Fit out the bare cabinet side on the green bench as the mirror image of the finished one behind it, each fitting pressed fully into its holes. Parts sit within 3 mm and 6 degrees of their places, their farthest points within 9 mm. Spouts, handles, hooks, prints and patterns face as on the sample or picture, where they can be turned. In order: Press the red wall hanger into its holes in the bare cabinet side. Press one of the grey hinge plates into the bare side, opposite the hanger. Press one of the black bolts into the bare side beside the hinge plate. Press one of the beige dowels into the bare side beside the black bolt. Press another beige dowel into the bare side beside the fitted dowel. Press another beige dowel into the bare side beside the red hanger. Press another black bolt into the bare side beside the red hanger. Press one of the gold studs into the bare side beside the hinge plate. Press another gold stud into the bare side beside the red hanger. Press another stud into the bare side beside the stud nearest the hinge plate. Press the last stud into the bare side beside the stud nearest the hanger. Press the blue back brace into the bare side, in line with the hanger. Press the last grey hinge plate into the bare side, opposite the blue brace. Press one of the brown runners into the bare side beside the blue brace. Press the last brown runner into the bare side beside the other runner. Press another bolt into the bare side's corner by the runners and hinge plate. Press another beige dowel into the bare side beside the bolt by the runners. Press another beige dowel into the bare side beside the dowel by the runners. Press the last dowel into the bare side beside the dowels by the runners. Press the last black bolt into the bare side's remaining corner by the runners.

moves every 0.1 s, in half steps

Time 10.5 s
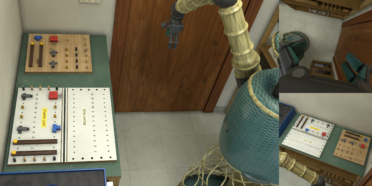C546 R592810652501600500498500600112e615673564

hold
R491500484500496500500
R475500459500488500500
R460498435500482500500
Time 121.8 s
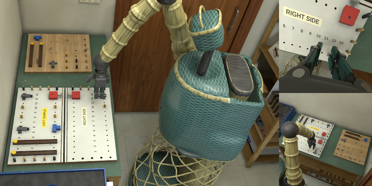C546 R493846571500600500487500599030e556685576

R442498586
R444498585
R442500586
R442500586
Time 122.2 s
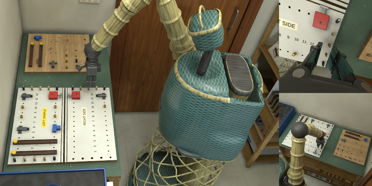C546 R480846590500600499487501599030e548687590

R441500585
R441500585
R441500585501498502500
R442500586
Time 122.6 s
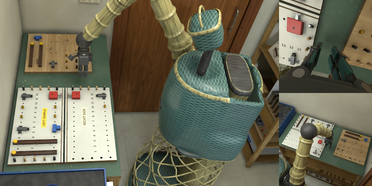C546 R468846609500600499486501599030e540691603

R442500586e468522542
R441500585e467524541
R443498584e470526546
R444500585e471528550
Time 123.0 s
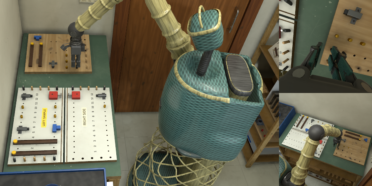C546 R455846628500600499486501599030e533696614

R441500585e471528550
R441500585
R442500582
R446504580
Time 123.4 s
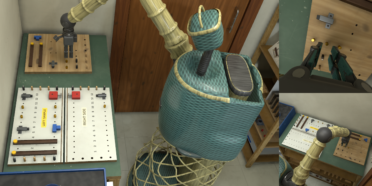C546 R442846647500600499486501599030e527703626

R453508572
R464520554
R476530536
R488530516
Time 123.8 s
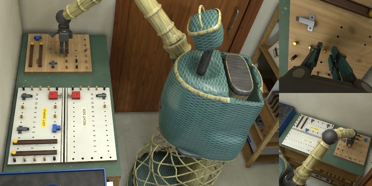C546 R435851658500600499486501599030e521711634

R495522503501498502500
R501512497
hold
hold
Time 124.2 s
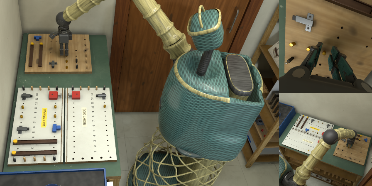C546 R435854658500600500485500599030e519712634

R500498500
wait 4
R501508497
R501516497
R500522500
